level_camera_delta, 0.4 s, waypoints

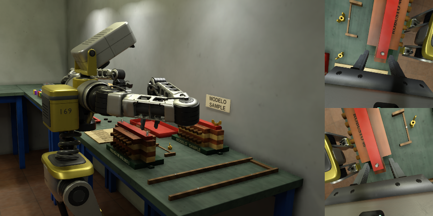R -47 361 1392, -16 93 32, 89 0 46, 56. L -188 361 1625, 18 94 -30, -86 0 -51, 56. Base. Camera 1400, 1 19 98, 100 -3 0

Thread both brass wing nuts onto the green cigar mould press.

R528516593480549495486 L563539573518518509486 B500500500
